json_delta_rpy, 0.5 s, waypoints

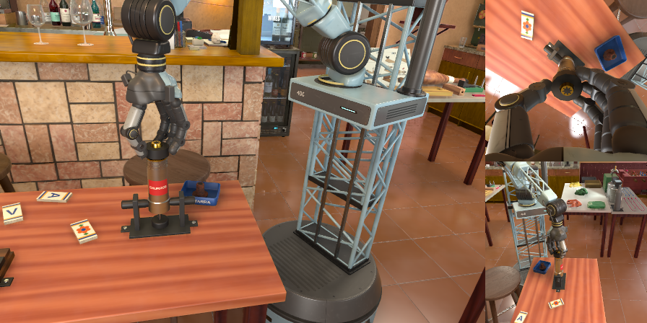R 757 54 235, 0 0 -100, -97 -23 0, 53, tips 0 -38 175, 30 26 177, 0 38 179, -30 25 177. Camera 1057 771 570, -55 -71 -43, -80 59 6

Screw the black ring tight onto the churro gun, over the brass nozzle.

{"arm": {"position": {"x": 0.2, "y": 0.2, "z": -11.8}, "rotation": {"roll": 0.2, "pitch": 0.1, "yaw": -0.2}, "grip": 0.25, "thumb": {"thumb_x": 0.0, "thumb_y": 12.0, "thumb_z": -2.7}, "index": {"index_x": 0.0, "index_y": -2.4, "index_z": -0.7}, "middle": {"middle_x": 0.0, "middle_y": -16.2, "middle_z": -3.8}, "ring": {"ring_x": 0.0, "ring_y": -2.1, "ring_z": -0.5}}}
